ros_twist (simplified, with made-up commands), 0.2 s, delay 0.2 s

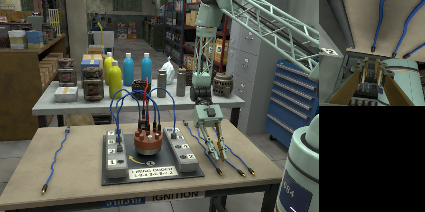R 245 -325 74, -3 83 -56, -100 -4 0, 24. Base. Camera 675 586 655, -17 -92 -35, -99 17 3

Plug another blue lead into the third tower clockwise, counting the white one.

twist: {linear: {x: 0.006, y: -0.001, z: -0.085}, angular: {x: 0.02, y: 0.00, z: -0.05}}
gripper: {position: 0.024}
cmd_vel: {linear: {x: 0.000, y: 0.000}, angular: {z: 0.00}}
